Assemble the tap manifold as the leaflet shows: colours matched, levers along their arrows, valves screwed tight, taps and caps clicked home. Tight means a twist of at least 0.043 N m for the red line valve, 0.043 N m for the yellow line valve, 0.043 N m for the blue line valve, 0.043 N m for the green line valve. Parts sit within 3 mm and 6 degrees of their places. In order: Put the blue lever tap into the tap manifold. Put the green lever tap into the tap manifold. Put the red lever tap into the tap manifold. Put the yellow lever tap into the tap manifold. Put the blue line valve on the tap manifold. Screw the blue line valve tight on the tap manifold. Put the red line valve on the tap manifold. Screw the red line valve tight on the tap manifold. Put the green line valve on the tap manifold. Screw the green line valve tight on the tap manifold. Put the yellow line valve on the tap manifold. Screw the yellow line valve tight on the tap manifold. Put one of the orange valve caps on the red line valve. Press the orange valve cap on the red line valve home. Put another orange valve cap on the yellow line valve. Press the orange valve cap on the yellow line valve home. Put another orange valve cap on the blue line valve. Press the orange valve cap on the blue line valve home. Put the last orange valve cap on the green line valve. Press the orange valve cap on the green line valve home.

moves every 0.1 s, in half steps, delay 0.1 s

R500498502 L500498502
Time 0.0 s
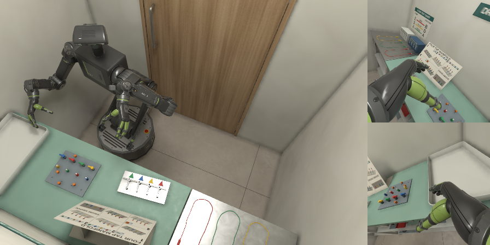C560 R299861463570553452436515425096t515488623i521606624m504606625r487607622l472604602e289887557 L418798414435550443433499575096t515512623i521394624m504394625r487393622l472396602e487827465

Rm500498500
Ri498500500m500481499r500489501l500498501
Ri496500500m500456485r500458494l502476507 L498496504
Ri495500500m502445462r502437467l506446496
Rm502459456r503450448l507439468
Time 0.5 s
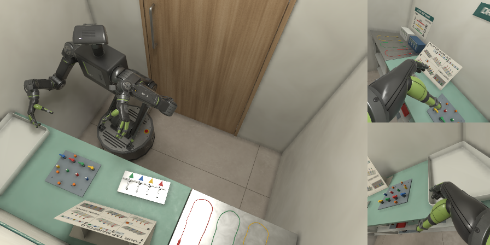C560 R299860463570553452436515425086t515488623i518605624m504572617r487577620l473589608e289887557 L418798414435550443433499575096t515512623i521394624m504394625r487393622l472396602e487827465

Ri498500500m502483469r502477457l505462455
Rl501489465
Rm500499494l500500486
Rm500500496r500500498l500502495
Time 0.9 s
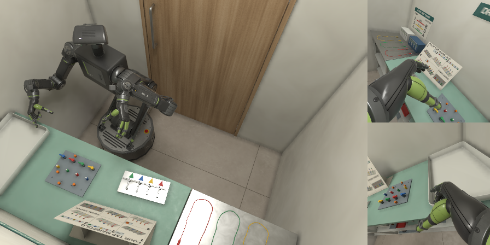C560 R299860463570553452436515425072t515488623i516605624m506544578r490539571l478538564e289887557 L418798414435550443433499575096t515512623i521394624m504394625r487393622l472396602e487826465

R498494502m500500497r500500498l500501497 L498494502
R498482502r500500498e500484500 L498482502e500486500
R498466502r500500498l501500499e502466502 L500466502e500470500
R500452502l501500499e500454502 L500450504e500456500
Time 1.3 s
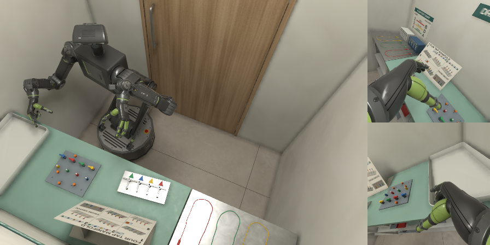C560 R299858463570553452436515424072t515488623i515605624m506544575r490539568l478539560e289886557 L418795414435550443434499575096t515512623i521394624m504394625r487393622l472396602e487825465

R500446502e496452496 L498444504e500446500
R500448504r500501499e496454496 L498446502e500450500
R498452504e500456498 L500452502e500456500
R498456502r500501499e502458500 L500456504e500460500
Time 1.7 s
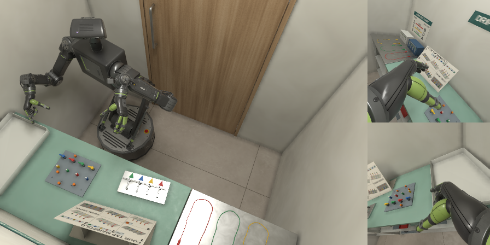C560 R299847463570553452436515425072t515488623i515605624m506544575r490540567l479539560e288876556 L418784414435550443433499575096t515512623i521394624m504394625r487393622l472396602e487814465

R500458502e502458500 L500458504e500460500
R500456502e500458502 L498454504e500458500
R500462504e502460504 L498460504e500464500
R500474504e506470508 L500472504e500476500
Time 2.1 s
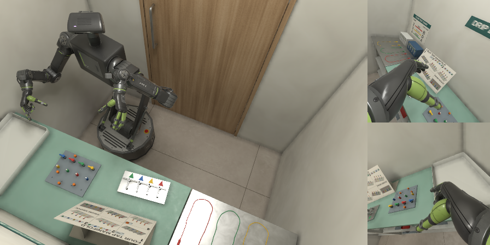C560 R299838463570553452436515424072t515488623i515605624m506544575r490540567l479539560e288866556 L418775414435550443433499575096t515512623i521394624m504394625r487393622l472396602e487805465

hold
hold
hold
hold
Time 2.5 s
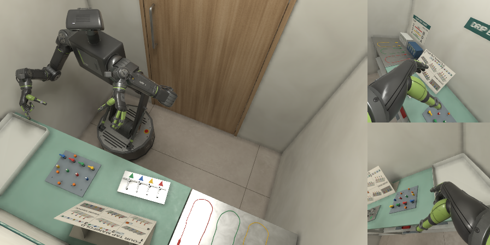C560 R299836463570553452436515425072t515488623i515605624m506544575r490540567l479539560e289863557 L418773414435550443434499575096t515512623i521394624m504394625r487393622l472396602e487802465

hold
B500501501
B500503508
B501508520
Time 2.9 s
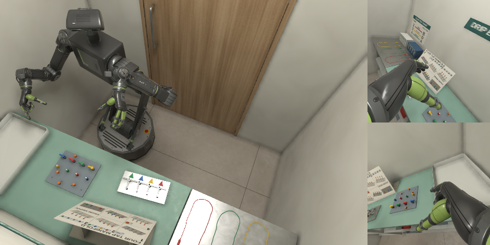C560 R299836462570553452436515424072t515488623i515605624m506544575r490540567l479539560e289863557 L418773414435550443433499574096t515512623i521394624m504394625r487393622l472396602e487802465

B501513533
B501518544
B500522554
B500526563
